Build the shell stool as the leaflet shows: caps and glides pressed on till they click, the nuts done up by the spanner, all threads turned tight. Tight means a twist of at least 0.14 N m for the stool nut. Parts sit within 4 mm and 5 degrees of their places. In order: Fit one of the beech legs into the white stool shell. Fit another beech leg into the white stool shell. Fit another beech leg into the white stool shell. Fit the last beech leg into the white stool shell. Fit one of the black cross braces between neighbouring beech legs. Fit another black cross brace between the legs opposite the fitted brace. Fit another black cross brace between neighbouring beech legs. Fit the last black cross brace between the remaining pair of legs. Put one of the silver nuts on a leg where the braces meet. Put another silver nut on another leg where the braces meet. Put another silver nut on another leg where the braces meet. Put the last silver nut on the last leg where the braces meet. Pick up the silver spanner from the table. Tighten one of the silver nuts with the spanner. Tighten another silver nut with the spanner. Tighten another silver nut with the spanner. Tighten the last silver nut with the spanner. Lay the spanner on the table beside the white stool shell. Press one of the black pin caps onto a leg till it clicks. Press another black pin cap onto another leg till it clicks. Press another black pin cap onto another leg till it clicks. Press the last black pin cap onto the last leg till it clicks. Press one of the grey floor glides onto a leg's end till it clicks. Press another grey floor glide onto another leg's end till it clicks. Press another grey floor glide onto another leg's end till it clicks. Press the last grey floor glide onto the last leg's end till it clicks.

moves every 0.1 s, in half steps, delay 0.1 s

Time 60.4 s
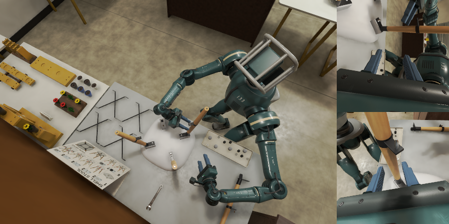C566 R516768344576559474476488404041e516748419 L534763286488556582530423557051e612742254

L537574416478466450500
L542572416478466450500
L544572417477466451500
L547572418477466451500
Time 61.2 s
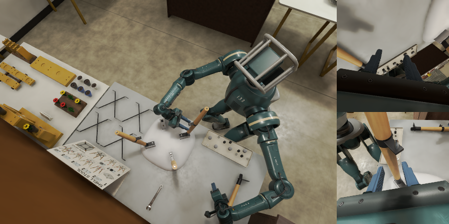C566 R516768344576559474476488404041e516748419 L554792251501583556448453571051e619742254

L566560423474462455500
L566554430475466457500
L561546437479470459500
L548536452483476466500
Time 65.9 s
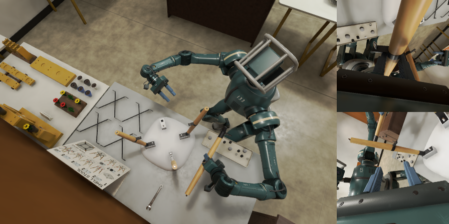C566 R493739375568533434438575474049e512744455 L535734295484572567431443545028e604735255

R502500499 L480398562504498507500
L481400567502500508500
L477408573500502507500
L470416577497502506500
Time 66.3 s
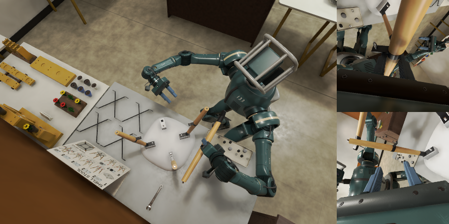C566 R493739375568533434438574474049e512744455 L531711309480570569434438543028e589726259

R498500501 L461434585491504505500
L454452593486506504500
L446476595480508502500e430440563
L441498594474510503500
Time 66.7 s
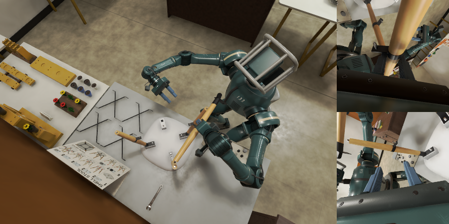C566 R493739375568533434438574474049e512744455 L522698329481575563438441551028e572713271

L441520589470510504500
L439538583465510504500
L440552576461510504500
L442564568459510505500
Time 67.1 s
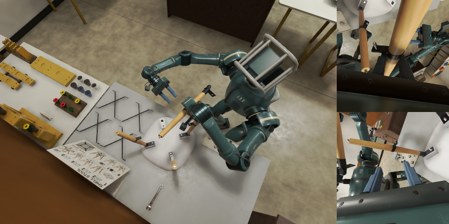C566 R493739375567533434438574474049e512744455 L509704348483588544443455569028e558704289

L446576559456510507500
L449584548454510508500
L454590536457510509500
L463590524461508509500
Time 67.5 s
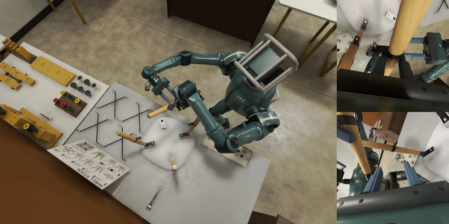C566 R493739375567533434438574474049e512744455 L497720361481597514451478584028e550703305

L475578512467506507500
L484558505475504505500
L491532501488502503500
hold
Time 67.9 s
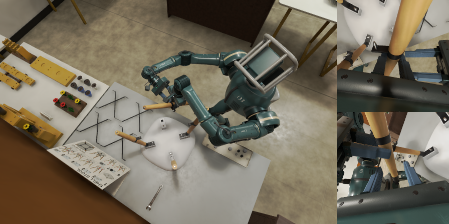C566 R493739375567533434438574474049e512744455 L492736364476597493455496589028e547706310

hold
hold
R506506494
R515514489499500498500
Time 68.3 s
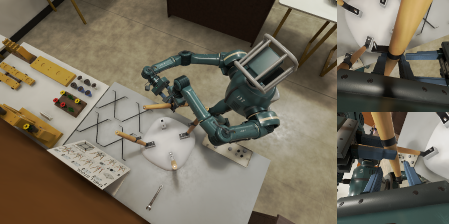C566 R493739375567533434438574474049e512744455 L492736364476597492455496589028e546706310

R521518484
R525518479499500498500
R527518475e502508508
R527516475e500506504
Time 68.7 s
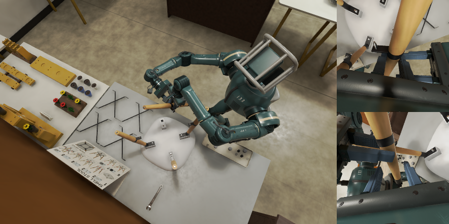C566 R498743370568532434439575474049e513747456 L492736364476597493455496589028e547706310

R521510481
R513506486
R506502494
hold
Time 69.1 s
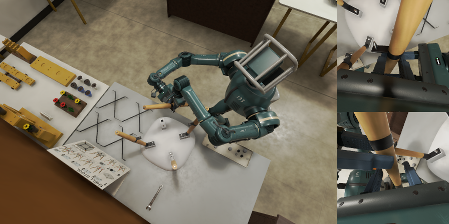C566 R502745366568532434439575474049e513748456 L492736364476597493455496589028e547706310

hold
R500500500500500500460
R500500500500500500460
R500500500500500500460
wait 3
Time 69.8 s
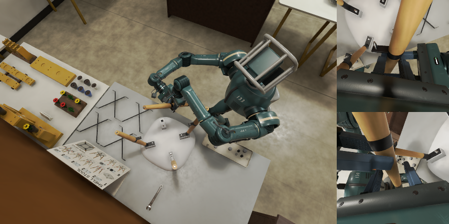C566 R502745367568532434439575474045e513748456 L492736364476597493455496589028e547706310

R500500500500500500460
R500500500500500500464
hold
hold
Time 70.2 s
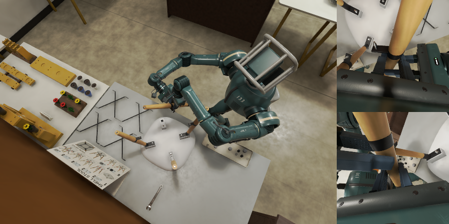C566 R502745367568532434439575474025e513748456 L492736364476597492455496589028e547706310

R500500500
hold
hold
L501500502500500500523
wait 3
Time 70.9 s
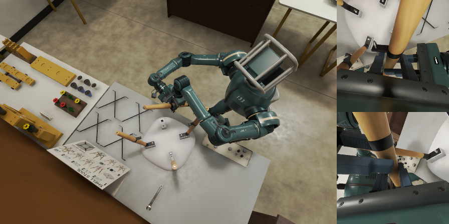C566 R502745367568532434439575474025e513748456 L492736364476597492455496589047e547706310

hold
hold
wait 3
R482514508491504512500 L505478501
R459530517480508525500 L511458503e515468510
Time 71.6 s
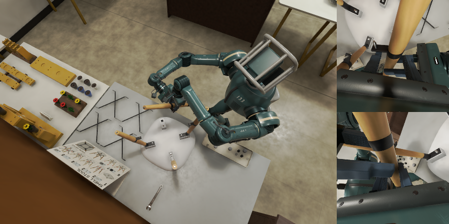C566 R502745367567532433439574473025e513749457 L492736364476597492455496589051e547705311

R439542526473514537500 L512450505e521456513
R426548528469516546500 L511454503
R425550529468518548500 L507472500
R428546527470516545500
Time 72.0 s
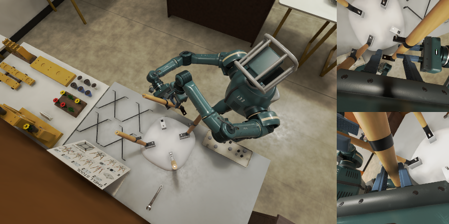C566 R488755372550534420417546468025e516756465 L495726365476597492455496589051e550698313

R439538526475514537500
R456526520482510529500
R476512511490506515500
hold
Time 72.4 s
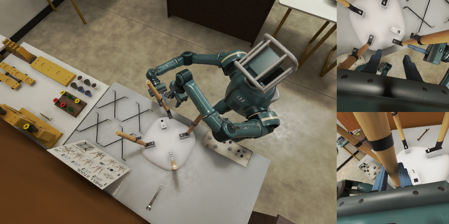C566 R476762377533530411406518471025e518761468 L495726365476597492455496589051e550698313

hold
R502500499
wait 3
L497500499
hold
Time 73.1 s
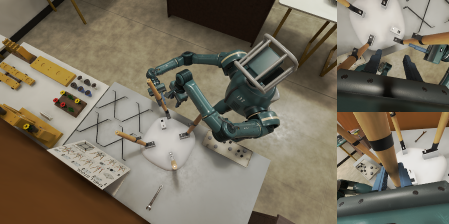C566 R476763377533530411406518471025e518761468 L495726365476597492455496589051e550698313

L500500500
hold
hold
R494496490494502506500
R486494480489504509500
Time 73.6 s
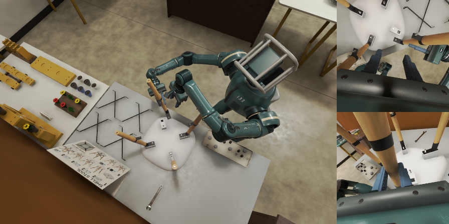C566 R475762377532529410405515471025e518761468 L494726364476597492455496589051e550698313

R480494470485506513500
R477492467481508515500
R481502474484506512500
R490514483491504508500
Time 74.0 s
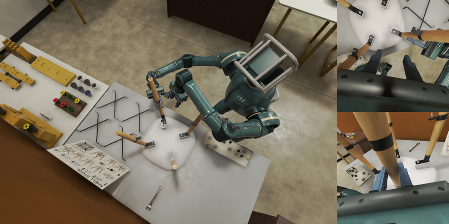C566 R471762370525521406403503475025e518764464 L494726364476597492455496589051e550698313

R496518493
R499516498
R500514500
R500508500
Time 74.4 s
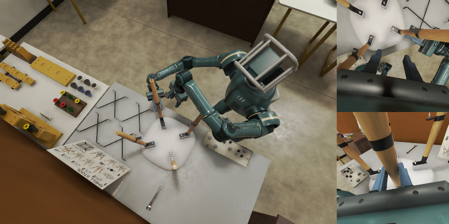C566 R470765369524520405403501475025e518767463 L494726364476597492455496589051e550698313

R500502500
hold
hold
R501516502
R501532502
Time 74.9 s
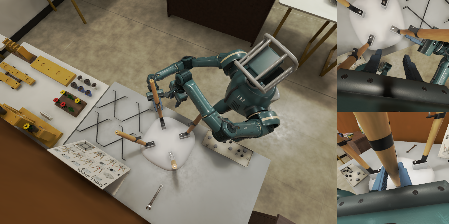C566 R470767369524520405403501475025e518767463 L494726364476597492455496589051e550698313

R500532500
R500520500
R500508500
R500504500500500500500
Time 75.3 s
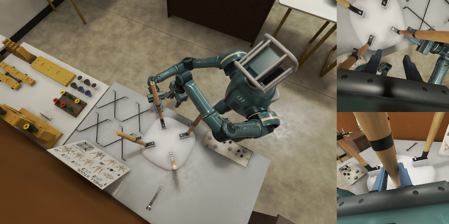C566 R470772369524520405403500475025e519769462 L494726364476597492455496589051e550698313

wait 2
R500502500500500500517
hold
R500500500
hold
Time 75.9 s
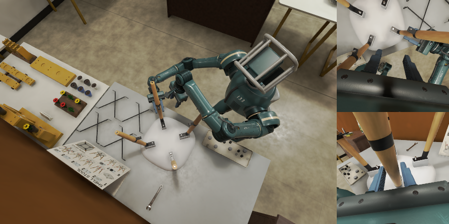C566 R470772369524520405403500475042e519770462 L494726364476597492455496589051e550698313

hold
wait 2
R493494527 L487484505512496509500
R484490556502502499500 L475468509523492519500
R470498577512512493500 L474462510526490522500
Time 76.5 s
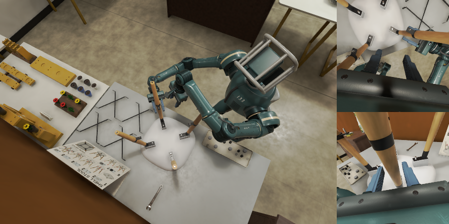C566 R469771374524520405403501476042e520769465 L492723365472596498453488588051e551698311

R460512587525524488500 L476466511525490520500
R454526593534534483500 L485478506517494513500
R452534592540540477500
R453536594542544476500
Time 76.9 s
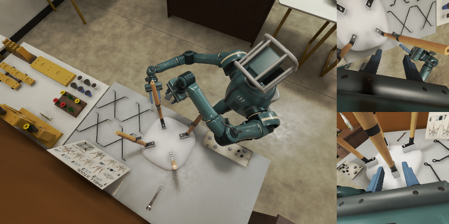C566 R461775393508537408401514497042e523762478 L489717367460591510451469582051e552698308

R455536598541546479500
R458536600539546480500
R462534603538548478500
R467530600536548479500
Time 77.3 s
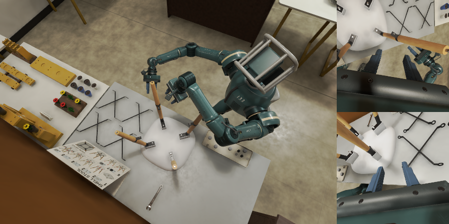C566 R451783415487564424411526537042e527754488 L488717367460591510451469582051e552698308

R472526592533544481500
R478522575526536485500
R484516557519528489500e502476508
R493508532511516496500e501484506
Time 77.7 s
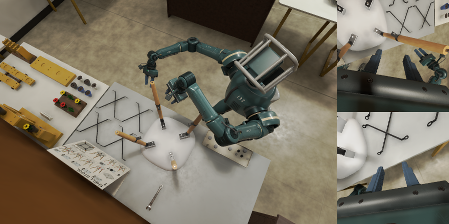C566 R445788433476581446430524567042e528749491 L488717367460591510451470582051e552698308

hold
hold
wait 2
B500499501
R500500500 B500497504
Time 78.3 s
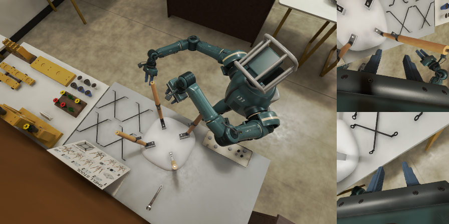C566 R445789436475583450434523571042e528748491 L489717367460591510451470582051e552698308

B501495506
B501493508
B500491510
B500489513
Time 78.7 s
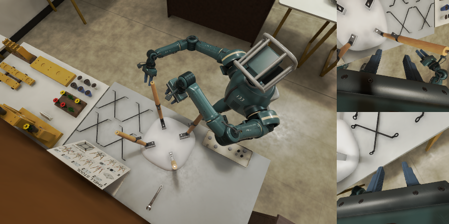C566 R443789435476583449432523570042e525749492 L488717367460591509450470581051e553698309

B501487515
B501485518
B501483520
B501482522
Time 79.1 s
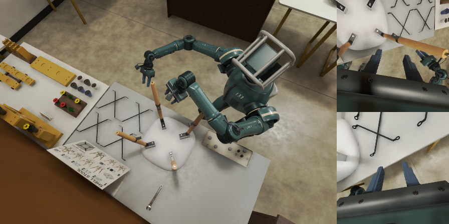C566 R440789432478583448429523566042e518749494 L488717366459591507446470578051e556698312

B502480524
B502478526
B502477527
B502475529
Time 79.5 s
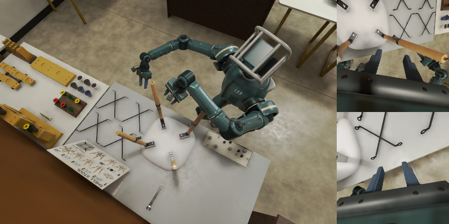C566 R434789427482583447424523561042e507749495 L487717366459591504440470574051e559698317

B502473532
B502472534
B502470535
B503469536
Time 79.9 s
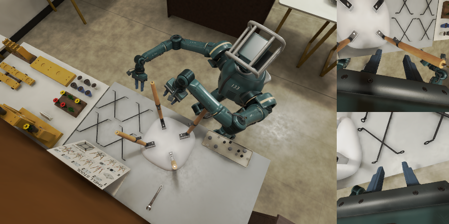C566 R428789421488583445418523553042e493749495 L487717365459591500433469568051e564698324

B503468538
B503467539
B503466541
B503464542
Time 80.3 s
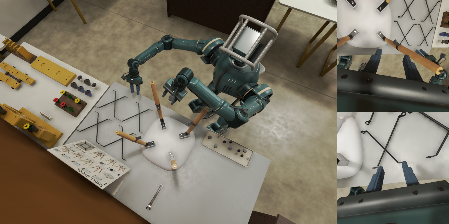C566 R421788413494583444412523543042e477749494 L486717364459591495425469559051e567698332

B503464542
B503463544
B504462545
B504462545
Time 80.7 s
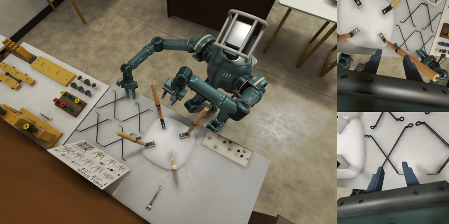C566 R415789402502583444408523531042e459749490 L486717363460591490418469549051e570698342

B504462546
B503461547
B503460547
B504460547
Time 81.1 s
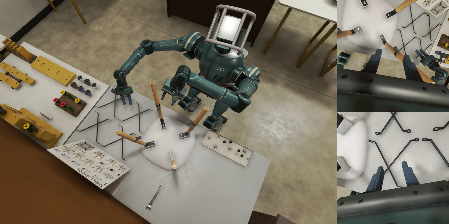C566 R409789390510583445404523517042e440749484 L486717361462591484412469536051e572698353

B504460547
B504460547
B504460547
B504461547
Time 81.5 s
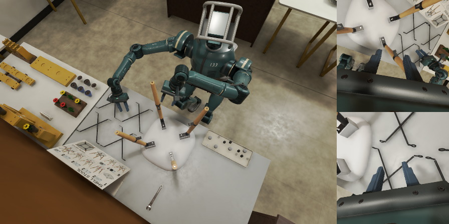C566 R406789378518583447403523503042e423749475 L485717360465591479408469523051e572698365

B503461547
B503461545
B504461545
B504462545
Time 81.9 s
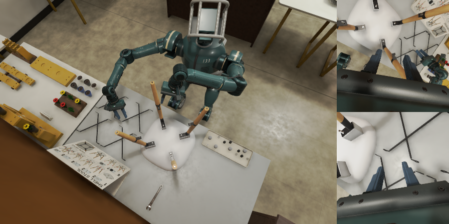C566 R404788365525583450403523489042e407749463 L485717359468591474405469510051e570698376

B503463544
B503464543
B503465542
B503466540
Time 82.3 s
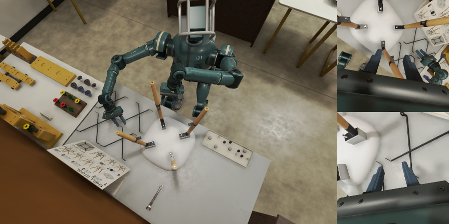C566 R404788352532583454406523476042e394749450 L485717357472591470405469497051e568698385

B503467539
B503468538
B503469537
B502470535
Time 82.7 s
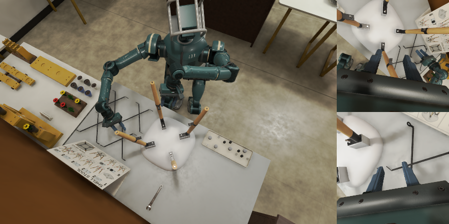C566 R406789341537583458409523465042e384749438 L486717356476591467406469485051e564698394

B502472533
B502473532
B502475530
B502477528
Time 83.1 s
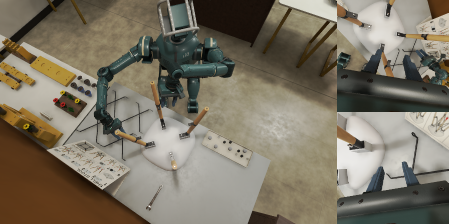C566 R408789332541583462413523456042e377749426 L486717355479591464408469476051e560698401

B502478526
B502480523
B501482521
B501483520
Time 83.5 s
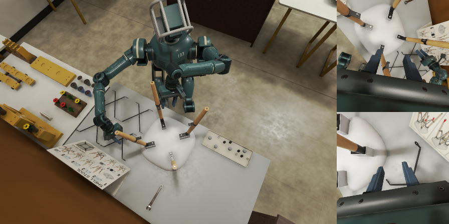C566 R410789325544583465417523449042e372749417 L486717354482591463410470469051e557698405

B501485518
B501487515
B500489513
B500491511
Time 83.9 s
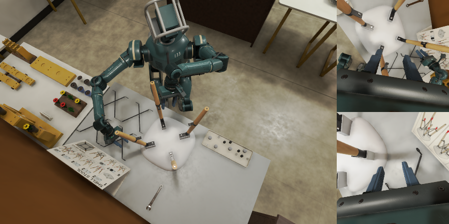C566 R412789321546583467420523445042e369749411 L487717354484591462412470464051e555698408

B501493508
B501495505
B500497503
hold
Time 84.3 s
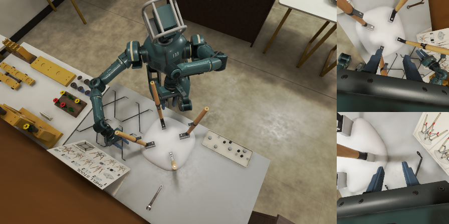C566 R413789319547583468421523443042e368749409 L487717353485591462413470462051e554698409

hold
hold
R489514504506510506492
R476530507511522515500
